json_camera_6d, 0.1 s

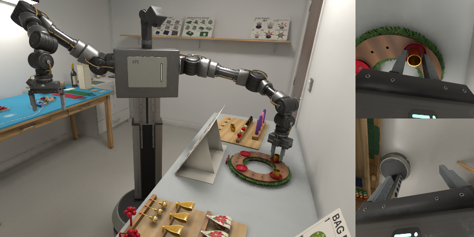R -583 -48 1021, -3 94 35, -99 3 -16, 110. L 526 204 1197, -3 94 35, 62 29 -73, 37. Base. Camera 645, 3 -94 -35
{"right": {"position": [-0.583, -0.048, 1.021], "rotation": [0.160, 0.350, -0.923, -0.987, 0.026, -0.161], "gripper": 0.110}, "left": {"position": [0.526, 0.204, 1.197], "rotation": [0.784, -0.191, 0.591, 0.620, 0.290, -0.729], "gripper": 0.037}, "base": [0.000, 0.000, 0.000]}

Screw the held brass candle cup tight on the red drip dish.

{"right": {"position": [-0.583, -0.048, 1.021], "rotation": [0.160, 0.349, -0.923, -0.987, 0.026, -0.161], "gripper": 0.110}, "left": {"position": [0.526, 0.204, 1.196], "rotation": [0.561, -0.271, 0.782, 0.827, 0.219, -0.518], "gripper": 0.037}, "base": [0.000, 0.000, 0.000]}
